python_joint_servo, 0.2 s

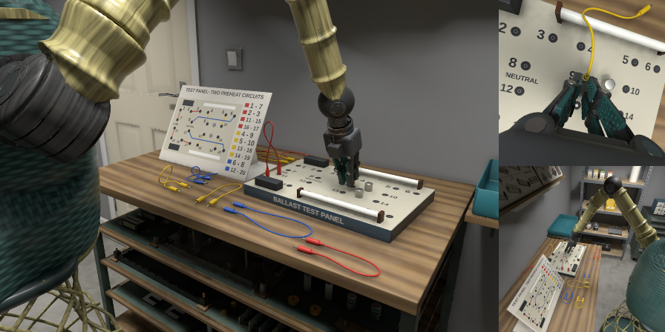R joints 138 6 -7 113 44 -6 126, 759 -321 74, 37 0 -93, 2 -100 1, 11. Torso joints 637. Base. Camera -119 -817 441, 67 67 -33, 70 -71 -2
arm.servo_j([2.415, 0.102, -0.126, 1.968, 0.774, -0.097, 2.199])
arm.gripper.move(0.011)
torso.move(0.637)
base.move(0.000, 0.000, 0.000)

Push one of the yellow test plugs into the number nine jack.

arm.servo_j([2.396, 0.113, -0.120, 1.960, 0.774, -0.088, 2.193])
arm.gripper.move(0.000)
